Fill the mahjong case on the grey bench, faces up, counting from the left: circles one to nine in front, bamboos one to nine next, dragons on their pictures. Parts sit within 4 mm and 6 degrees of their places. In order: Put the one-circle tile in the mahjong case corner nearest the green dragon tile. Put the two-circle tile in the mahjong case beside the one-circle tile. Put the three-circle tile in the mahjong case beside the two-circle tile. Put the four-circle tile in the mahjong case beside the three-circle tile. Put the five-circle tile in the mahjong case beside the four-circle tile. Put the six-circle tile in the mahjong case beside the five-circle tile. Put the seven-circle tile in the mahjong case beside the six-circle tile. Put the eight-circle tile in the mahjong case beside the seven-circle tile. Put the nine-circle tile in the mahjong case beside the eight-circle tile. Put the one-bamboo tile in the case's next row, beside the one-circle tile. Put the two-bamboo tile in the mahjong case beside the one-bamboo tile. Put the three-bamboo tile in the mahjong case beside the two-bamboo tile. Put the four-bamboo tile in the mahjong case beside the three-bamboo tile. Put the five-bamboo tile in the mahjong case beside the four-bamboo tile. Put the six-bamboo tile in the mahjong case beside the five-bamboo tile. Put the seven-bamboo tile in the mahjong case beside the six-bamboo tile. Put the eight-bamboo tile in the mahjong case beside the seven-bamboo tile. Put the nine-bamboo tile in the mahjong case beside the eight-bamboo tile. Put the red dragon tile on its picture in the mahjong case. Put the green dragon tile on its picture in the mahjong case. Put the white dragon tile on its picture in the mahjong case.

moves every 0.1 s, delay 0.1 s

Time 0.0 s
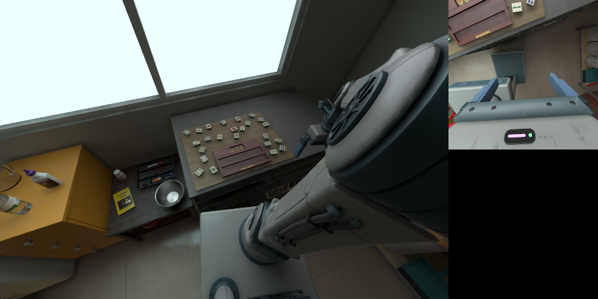C552 R583613330501600500599499510110e534519264

hold
B500500497
B500500489
B500500477
B500500464
R501500500 B500500452
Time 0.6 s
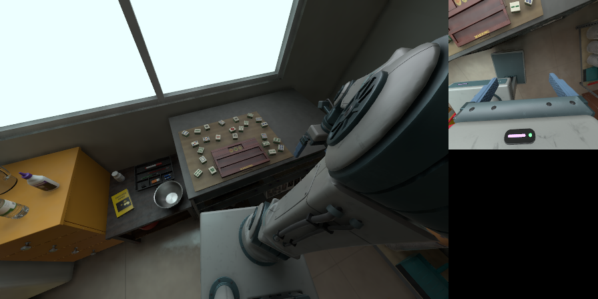C552 R583613330501600500599499510110e534519264

B500500442
B500500434
B500500428
B500500422
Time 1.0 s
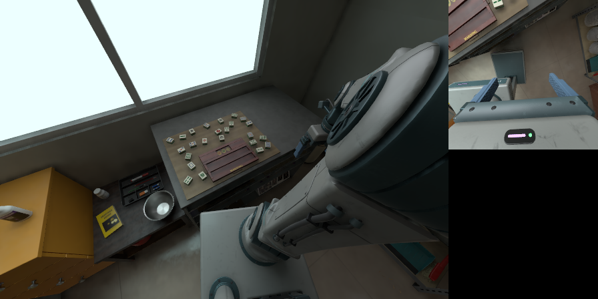C552 R583613330501600500599499510110e534519265

R500500499 B500500417
B500500413
B500500412
B500500413
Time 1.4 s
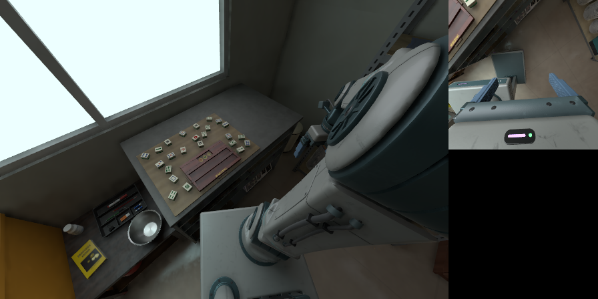C552 R583613330501600500599499510110e534519264

B500500417
B500500421
B500500427
B500500435
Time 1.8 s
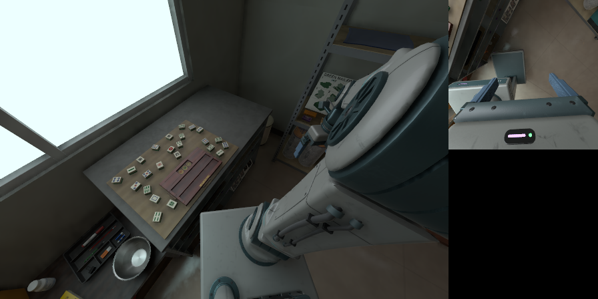C552 R583613330501600500599499510110e534519264

B500500444
B500500454
R500500501 B500500465
B500500477
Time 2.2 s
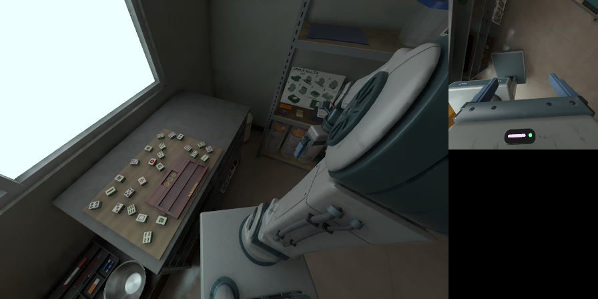C552 R583613330501600500599500510110e534519264

hold
R499500500 B500500501
B501500512
B503500523
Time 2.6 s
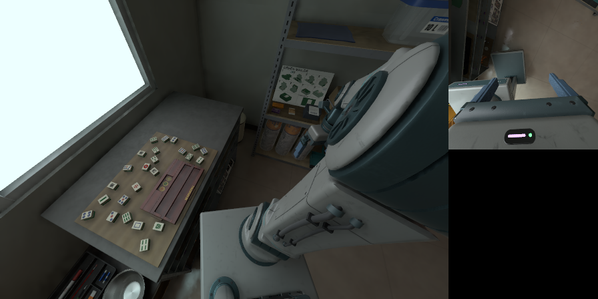C552 R583613330501600500599500510110e534519265

B504500533
R499500501 B505500542
B506500551
B507500559
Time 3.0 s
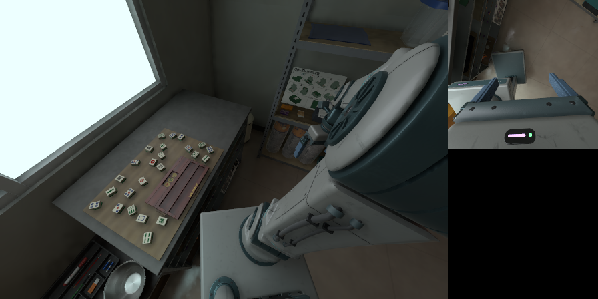C552 R582614330501600500599499510110e534519264

B508500566
B508501572
B509501578
B509501583
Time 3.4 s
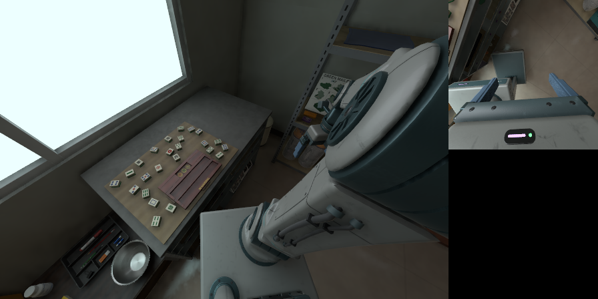C552 R582613330501600500599499510110e534519264

B510501586
B510501589
B511501590
B511501590
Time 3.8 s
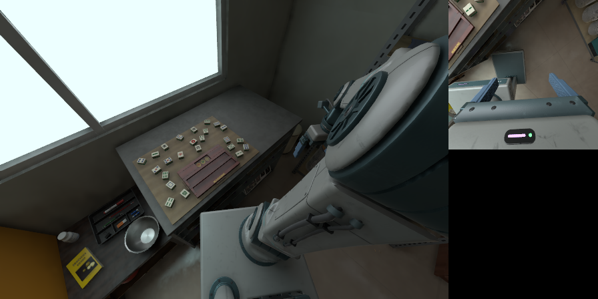C552 R582613330501600500599499510110e534519264

B510501588
B510501585
B509501581
B509501577
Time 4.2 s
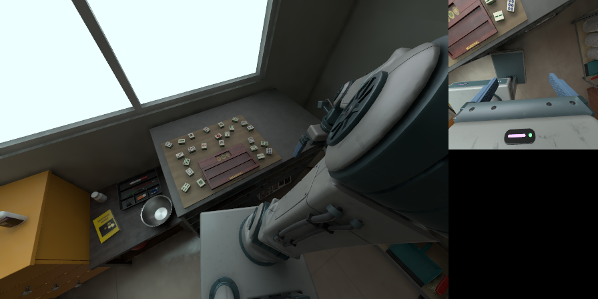C552 R582613330501600500599499510110e534519265

B508501571
B508501564
B507501556
B505501548
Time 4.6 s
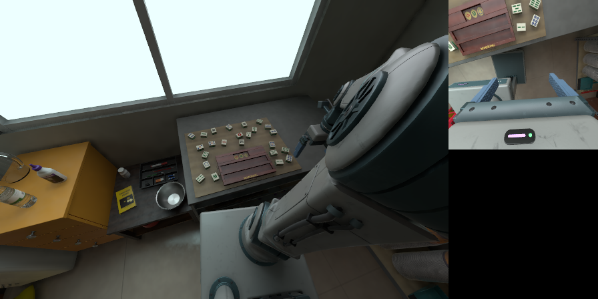C552 R582613330501600500599499510110e534519264

B504501538
B503500529
B503500519
B501500509
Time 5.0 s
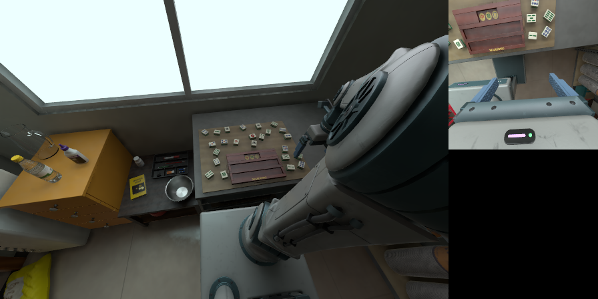C552 R582613330501600500599499510110e534519265

R501500499
hold
hold
hold
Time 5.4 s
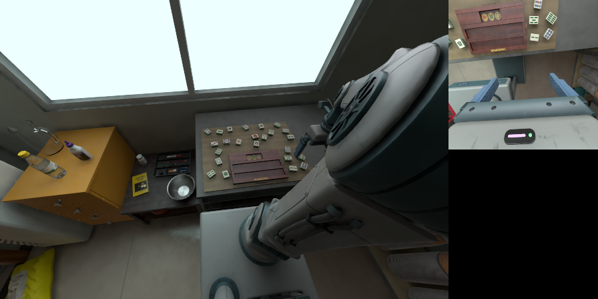C552 R583613330501600500599499510110e534519265

R496507510500499500481
R492515521500498501462
R487526537500497501500
R484533547500497500476
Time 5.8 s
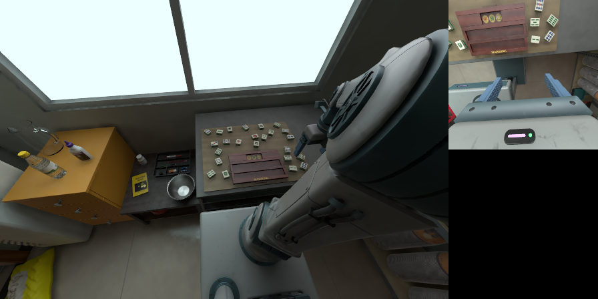C552 R581616334500600500599500511077e536519268

R480538554500497500500
R479539556500496500500
R480539555501496500500
R480538555501496500500
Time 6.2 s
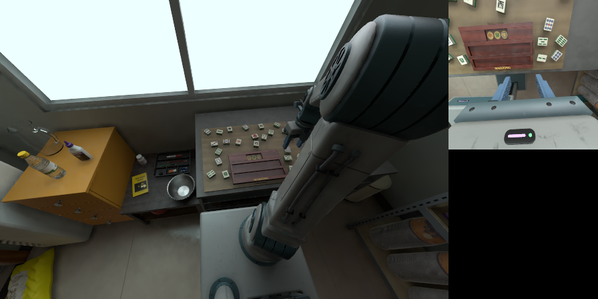C552 R574631354500600499599500516053e542521288

R480538555501496500500
R479539556501496500500
R480539555501496500500
R480539555501496500500
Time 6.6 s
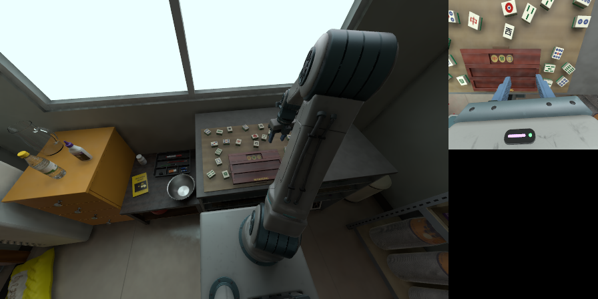C552 R566646376500600499598500521053e546530311

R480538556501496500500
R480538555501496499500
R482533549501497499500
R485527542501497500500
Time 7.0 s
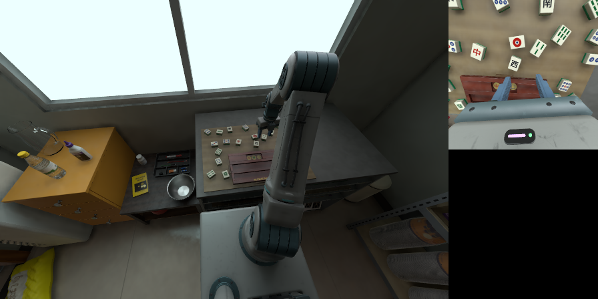C552 R558662398500600499596500527053e545544332

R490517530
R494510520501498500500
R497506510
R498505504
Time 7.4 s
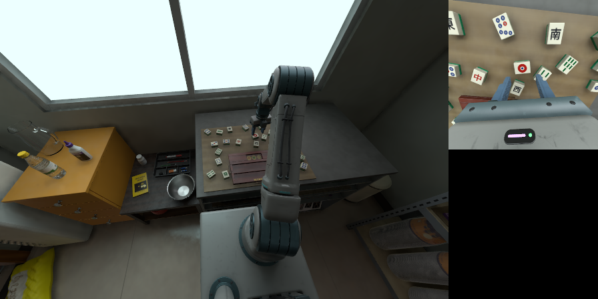C552 R553671410500600500595500530053e544555342

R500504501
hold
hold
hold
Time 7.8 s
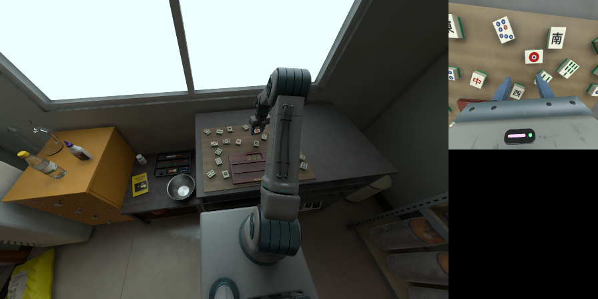C552 R553672412500600500595500530053e544556344

R505501516500501500500
R509503531500503500500
R510506534
R507506523500502500500
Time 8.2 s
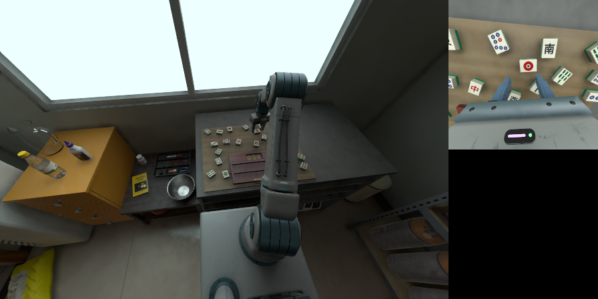C552 R555673419500600500596500528053e544560347

R504503511
hold
hold
hold
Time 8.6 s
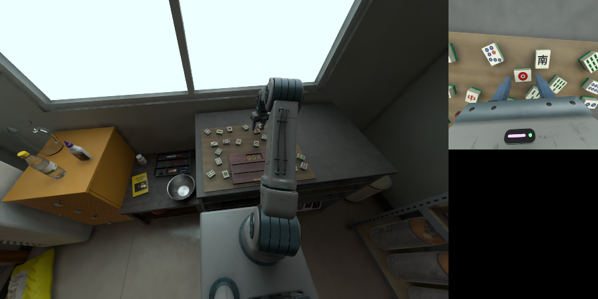C552 R557674423500600500596500527053e545566350

R500507501500500500497
R500514501500501500500
R500517501
R500513500500501500495
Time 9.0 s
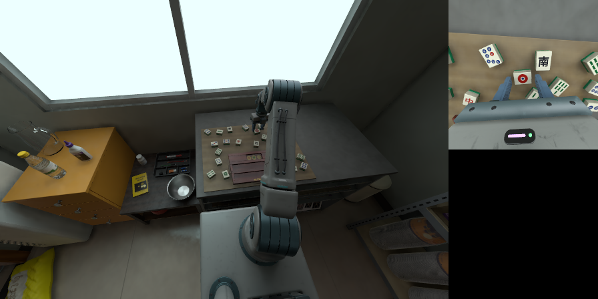C552 R557678424500600500596500526050e545568351

R501507500500500500500
R501503500500500500460
R500501500500500500460
R500501500500500500490
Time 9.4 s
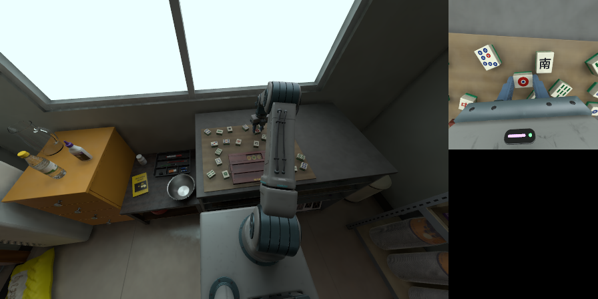C552 R557680424500600500597500526039e546570352

R500501500500500500490
R500499500500500500490
R500488500
R499475498500501500500
R495471488500506500500
R489477475500514500500
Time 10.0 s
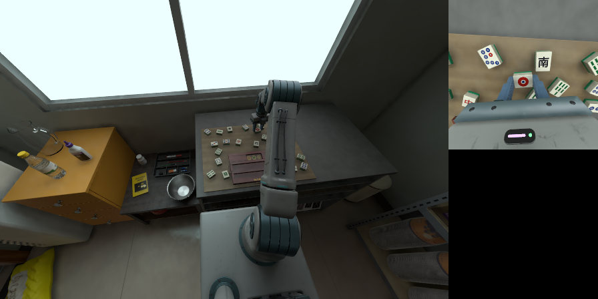C552 R557676424500600500597500526039e545567351

R481485458500525500500
R475489444500533500500
R473494436499537500500
R472498434499538500500
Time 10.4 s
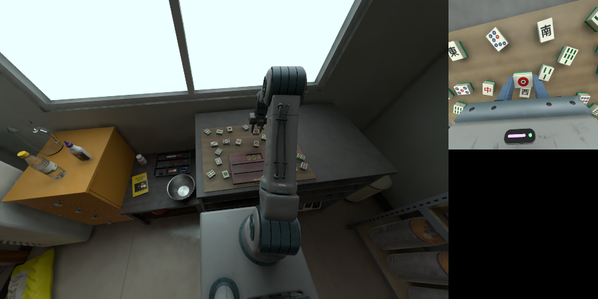C552 R550669409500600501600500495039e539552341

R472501435499539500500
R472500435499539500500
R472500435499538501500
R472500435499538501500
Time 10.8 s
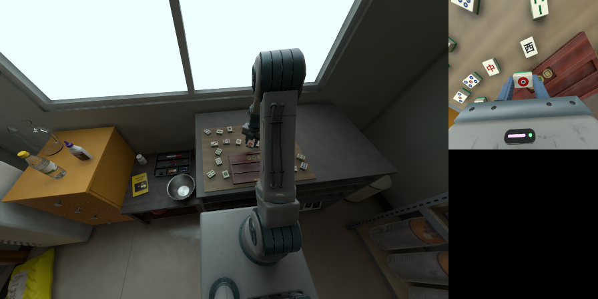C552 R539668383500600500583500445039e528540328

R472501435499538500500
R472501437499537500500
R475504443499534500500
R480506452499529500500
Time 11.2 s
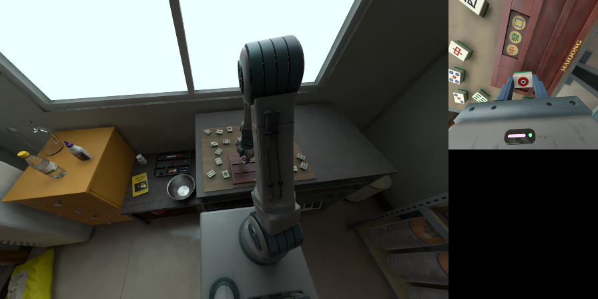C552 R527668357500600500544500410039e519532314

R485507465499521500500
R490506478500513500500
R495506489500506500500
R499505497
